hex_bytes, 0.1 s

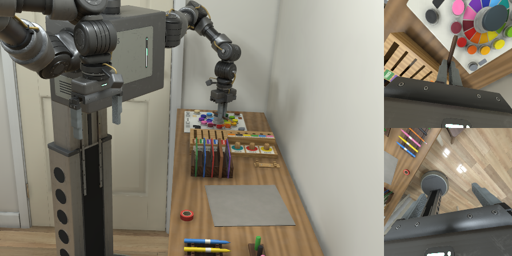R -198 427 990, 0 100 0, -59 0 -81, 110. L 170 737 1890, 0 100 0, 82 0 58, 7. Base. Camera 833, 2 39 92, 100 -5 0

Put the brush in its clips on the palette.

8008008008008008000009237988087FC8078E8FF2800800800
